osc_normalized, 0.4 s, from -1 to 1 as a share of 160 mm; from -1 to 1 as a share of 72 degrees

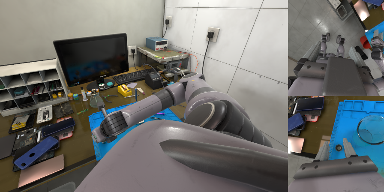R 434 -369 817, 62 -20 -76, -34 -94 -2, 46. L 403 -2 1119, 0 0 -100, 0 -100 0, 94. Camera 96 -81 1279, 35 -76 -55, -91 -42 0

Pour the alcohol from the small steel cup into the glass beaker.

[-0.016, -0.013, -0.071, 0.000, 0.000, 0.000, 0.02, 0.000, 0.000, 0.000, 0.000, 0.000, 0.000, -1.00]
